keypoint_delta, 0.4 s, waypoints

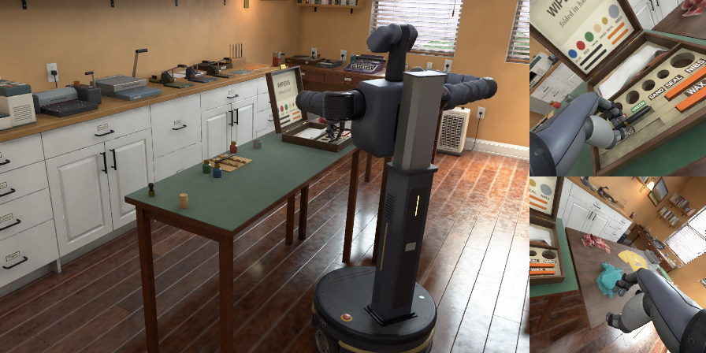R 680 527 2388, -4 98 17, -23 -18 96, 39, tips 15 20 124, 24 74 126, 7 74 125, -10 40 66, -21 39 59. L 369 679 2282, -3 100 2, 83 4 -55, 7, tips 15 -35 124, 24 -57 125, 6 -57 125, -10 -42 56, -22 -42 51. Base. Camera 1510, 1 37 93, 100 -3 0

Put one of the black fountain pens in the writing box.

R500500500499499504501501496t500500500i500500500m500500500r500500500l500500499 L500503500494500505506501497t501487495i499506498m499507497r500501501l500500500 B500500500
